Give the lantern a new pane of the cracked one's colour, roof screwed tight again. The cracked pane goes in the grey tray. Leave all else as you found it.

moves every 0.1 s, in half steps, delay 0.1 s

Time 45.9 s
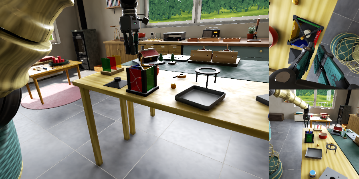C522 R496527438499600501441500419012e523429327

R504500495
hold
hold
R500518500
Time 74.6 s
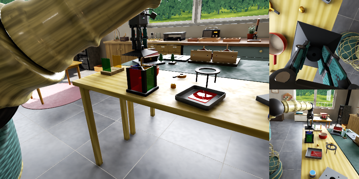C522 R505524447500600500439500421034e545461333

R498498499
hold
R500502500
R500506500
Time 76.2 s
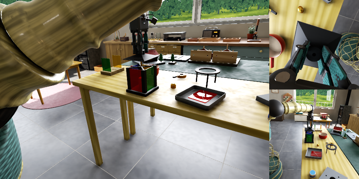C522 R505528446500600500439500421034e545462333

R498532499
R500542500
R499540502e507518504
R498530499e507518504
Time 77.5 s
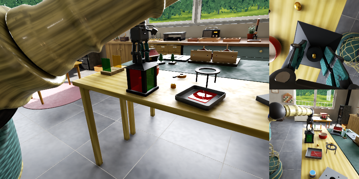C522 R505539447500600500439500421049e547466334

hold
hold
R498478499
R503456499500498500500
R516446501500488500500
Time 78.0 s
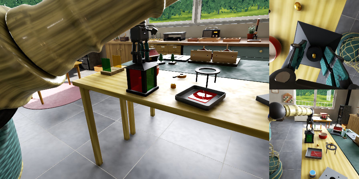C522 R505536446500600500439500421049e546464333

R537450502500476500500
R575468504500464500500e512518483
R606484506500458500500e518532483
R622498507500456500500e518534485
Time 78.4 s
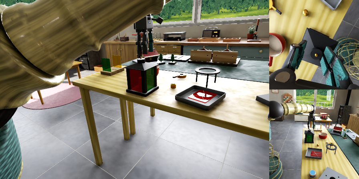C522 R514527447500600500452500412049e547465331

R624504508501454498500e514530490
R608522505499452497500e514534496
R587548504499452497500
R556584504501452498500
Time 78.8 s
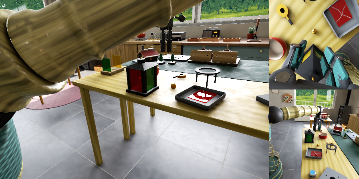C522 R541530449499600500489500401049e551474329

R527610503501452498500
R507618498501456498500e516548503
R500610500501462498500e513546504
R498584499500470500500e509534505
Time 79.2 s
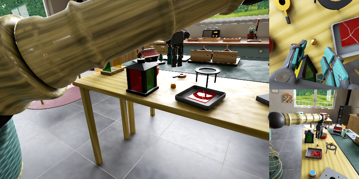C522 R547552449500600499523499403049e554483330

R496556499500480500500
R496526501502490501500
hold
R500498500
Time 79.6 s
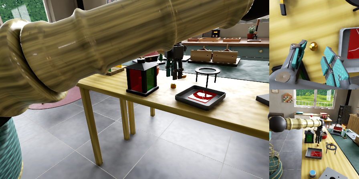C522 R547563449500600500535500406049e555486331

hold
R498500499501500498493
R498516499501498498500
R497534501
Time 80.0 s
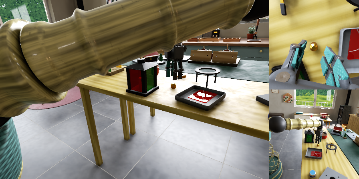C522 R547563449500600500535500406048e555486330

R497544501500498500500
R498542499
R498534499
R498528499e503514505
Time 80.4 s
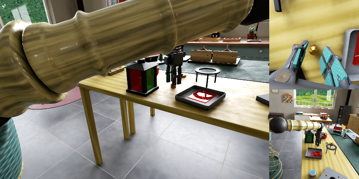C522 R547572449500600500537500407042e555488332

R497516501e503514505
R498506499e502508501
hold
hold
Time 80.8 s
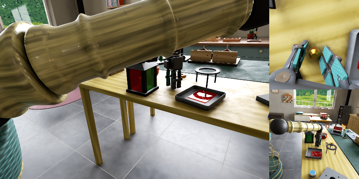C522 R547576449500600500537500407042e556490332

R498498499500500500460
R500500500500500500460
R500500500500500500460
R497498501500500500469
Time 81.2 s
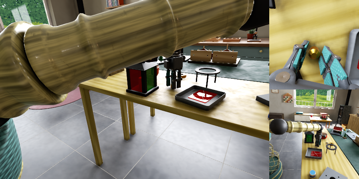C522 R547576449500600500537500407031e556490332

hold
hold
R498496499
R500480500
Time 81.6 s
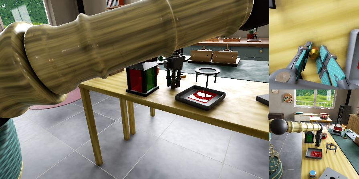C522 R547575449500600500537500407024e556490332

R500458500500498500500
R498428499500486500500
R498404499498472499500e495474490
R497388501498466499500e494474492
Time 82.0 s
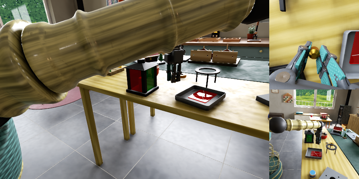C522 R547565449500600501543500410024e555487331

R499384502498464499500
R500382500500462500500
R496382501500460500500
R479394499498460499500e489468502
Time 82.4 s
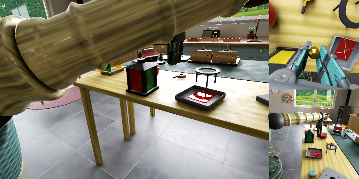C522 R547537449500600501569500428024e553478328

R458410499498458499500e490474505
R427442497498458499500e492480506
R403468495500458500500e493484508
R386490495499460502500e494488513
